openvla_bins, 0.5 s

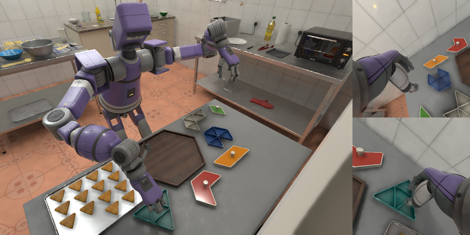R -79 303 663, -2 78 62, 69 46 -56, 25, tips 15 26 125, 24 66 125, 7 66 126, -10 40 66. L 237 -191 898, -2 79 62, -66 -47 58, 45, tips 15 -17 124, 24 -77 125, 6 -77 125, -10 -40 66. Base. Camera 1602, 2 -79 -62

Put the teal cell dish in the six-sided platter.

147 151 130 128 133 131 58 128 128 128 128 127 128 128 128 128 128 128 128 128 128 128 128 128 128 133 128 128 128 128 128 128 128 128 128 128 128 128 128 128 128
